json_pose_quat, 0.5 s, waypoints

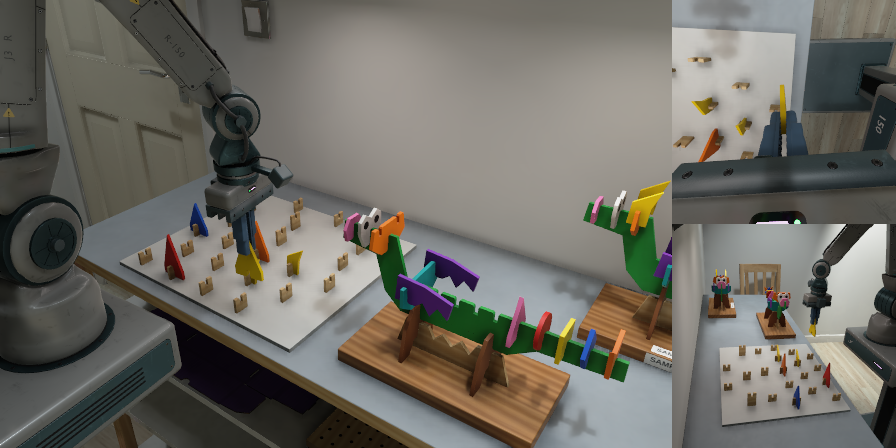R 339 -119 169, 1 0 -100, -100 -7 -1, 5. Base. Camera -261 -702 653, 73 49 -48, 55 -83 -2
{"arm": {"position": [0.339, -0.119, 0.169], "rotation": [0.005, -0.732, 0.681, -0.002], "gripper": 0.005}, "base": [0.000, 0.000, 0.000]}

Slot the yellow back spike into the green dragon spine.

{"arm": {"position": [0.324, -0.295, 0.227], "rotation": [0.005, -0.903, 0.430, -0.002], "gripper": 0.000}}
